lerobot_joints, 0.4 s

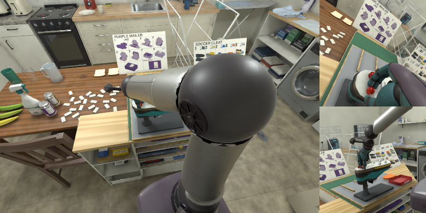R joints -29 8 -13 116 -39 33 69, 492 72 229, -1 1 -100, 92 -39 -1, 22, tips 15 28 125, 23 65 125, 6 66 126, -10 40 66, -21 40 59. Torso joints 752. Base. Camera 15 130 754, 62 -21 -76, -31 -95 0
{"j1.pos": -29.3, "j2.pos": 8.0, "j3.pos": -13.1, "j4.pos": 116.2, "j5.pos": -39.2, "j6.pos": 32.8, "j7.pos": 68.8, "grip.pos": 23, "thumb_x.pos": 15.4, "thumb_y.pos": 28.4, "thumb_z.pos": 124.7, "index_x.pos": 23.3, "index_y.pos": 64.9, "index_z.pos": 125.4, "middle_x.pos": 5.9, "middle_y.pos": 65.9, "middle_z.pos": 125.7, "ring_x.pos": -9.7, "ring_y.pos": 39.9, "ring_z.pos": 65.9, "little_x.pos": -21.0, "little_y.pos": 39.6, "little_z.pos": 59.2, "t1.pos": 751.8, "forward.pos": 0.0, "left.pos": 0.0, "turn_left.pos": 0.0}

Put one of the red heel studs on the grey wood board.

{"j1.pos": -40.1, "j2.pos": 22.5, "j3.pos": -20.0, "j4.pos": 98.2, "j5.pos": -30.9, "j6.pos": 69.7, "j7.pos": 111.8, "grip.pos": 22, "thumb_x.pos": 15.3, "thumb_y.pos": 28.6, "thumb_z.pos": 124.7, "index_x.pos": 23.3, "index_y.pos": 65.0, "index_z.pos": 125.4, "middle_x.pos": 5.9, "middle_y.pos": 64.9, "middle_z.pos": 125.7, "ring_x.pos": -9.8, "ring_y.pos": 40.0, "ring_z.pos": 65.5, "little_x.pos": -21.5, "little_y.pos": 39.6, "little_z.pos": 58.5, "t1.pos": 751.3, "forward.pos": 0.0, "left.pos": -0.1, "turn_left.pos": 0.0}
